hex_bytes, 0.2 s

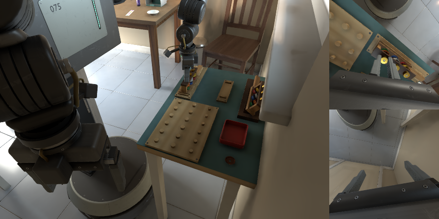R -149 316 178, 0 100 0, 100 0 -1, 110. L 72 518 794, 0 100 0, 0 0 100, 18. Camera 588, -3 66 75, 100 5 0

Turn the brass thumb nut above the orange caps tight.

8008008008008008000008008008007FA8047E3B36
